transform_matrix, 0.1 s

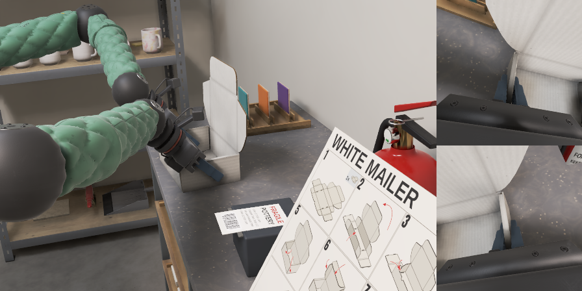R 784 -141 828, 68 10 -72, 14 -99 -1, 9. L 764 57 837, 66 9 -75, 14 -99 0, 11. Base. Camera 601 -1273 1331, 16 92 -36, 98 -19 -7
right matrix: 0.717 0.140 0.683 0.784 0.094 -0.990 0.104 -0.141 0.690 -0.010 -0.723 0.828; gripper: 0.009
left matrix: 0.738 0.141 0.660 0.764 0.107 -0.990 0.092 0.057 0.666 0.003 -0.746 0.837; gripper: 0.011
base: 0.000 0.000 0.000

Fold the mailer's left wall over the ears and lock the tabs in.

right matrix: 0.706 0.139 0.695 0.786 0.093 -0.990 0.103 -0.142 0.702 -0.008 -0.712 0.825; gripper: 0.000
left matrix: 0.738 0.139 0.660 0.764 0.108 -0.990 0.089 0.056 0.666 0.005 -0.746 0.837; gripper: 0.009
